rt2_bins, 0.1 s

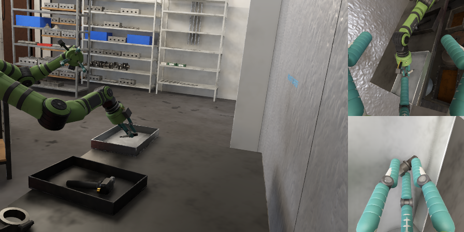R 669 -167 44, 61 5 -79, 79 7 61, 21. L 487 89 324, -21 -97 -12, -94 23 -26, 102. Camera 101 -1397 482, 52 82 -25, 85 -52 9

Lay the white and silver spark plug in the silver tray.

0 128 128 126 128 128 128 255 128 128 128 128 128 128 0
